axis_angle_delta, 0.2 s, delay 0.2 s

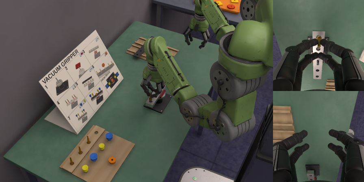R 347 -469 149, 0 0 -100, -100 4 0, 47, tips 18 -32 146, 18 31 146, -18 31 146, -18 -32 146. L 416 -44 136, 0 0 -100, 100 -4 0, 3, tips 18 11 146, 18 -9 146, -18 -6 146, -18 6 146. Base. Camera 70 877 1130, 30 -64 -71, -91 -42 0

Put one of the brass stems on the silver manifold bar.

right position: 0.0 0.0 0.0; rotation: -0.99 -0.09 -0.13 0.1; gripper: 4.7; thumb: 0.0 -0.1 0.0; index: 0.0 0.0 0.0; middle: 0.0 0.0 0.0; ring: 0.0 0.0 0.0
left position: -0.2 -0.1 -0.6; gripper: 0.0; thumb: 0.0 -0.5 -0.2; index: 0.0 0.7 -0.3; middle: 0.0 0.6 -0.2; ring: 0.0 -0.6 -0.2
base: 0.0 0.0 0.0
